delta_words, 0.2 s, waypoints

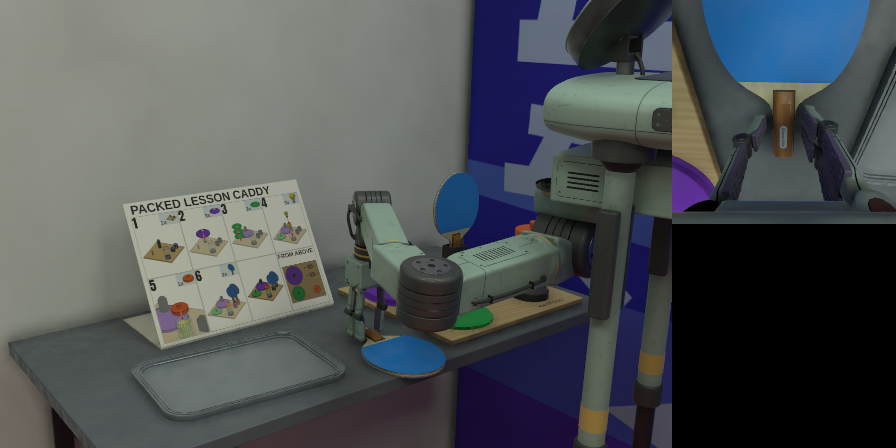R 65 611 1497, -2 100 4, -81 1 -59, 46. Base. Camera 643, 0 26 97, 100 0 0

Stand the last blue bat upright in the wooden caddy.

R right 1 up 20 near 1 ccw 1 close 1 B499500500
